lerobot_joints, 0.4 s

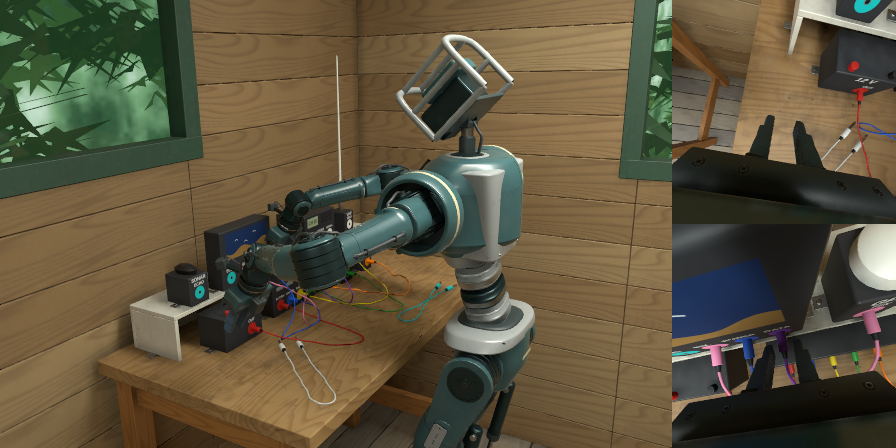R joints 84 6 -93 66 58 -71 66, 624 13 992, 50 1 -87, 1 -100 0, 27. L joints 57 87 -74 120 60 -52 41, 438 385 970, 50 -3 -87, -4 -100 1, 27. Torso joints 465. Base. Camera -493 1345 1559, 53 -80 -26, -84 -55 -3
{"right_j1.pos": 83.5, "right_j2.pos": 5.8, "right_j3.pos": -92.8, "right_j4.pos": 66.4, "right_j5.pos": 58.3, "right_j6.pos": -70.6, "right_j7.pos": 66.5, "right_grip.pos": 24, "left_j1.pos": 56.9, "left_j2.pos": 86.9, "left_j3.pos": -73.9, "left_j4.pos": 120.1, "left_j5.pos": 60.5, "left_j6.pos": -51.6, "left_j7.pos": 40.6, "left_grip.pos": 25, "t1.pos": 465.0, "forward.pos": 0.0, "left.pos": 0.0, "turn_left.pos": 0.0}

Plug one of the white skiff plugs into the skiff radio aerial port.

{"right_j1.pos": 87.0, "right_j2.pos": 15.9, "right_j3.pos": -93.4, "right_j4.pos": 88.5, "right_j5.pos": 58.2, "right_j6.pos": -77.4, "right_j7.pos": 76.8, "right_grip.pos": 24, "left_j1.pos": 54.7, "left_j2.pos": 75.2, "left_j3.pos": -77.6, "left_j4.pos": 120.6, "left_j5.pos": 53.6, "left_j6.pos": -50.0, "left_j7.pos": 36.1, "left_grip.pos": 25, "t1.pos": 465.0, "forward.pos": 0.1, "left.pos": 0.0, "turn_left.pos": 0.0}
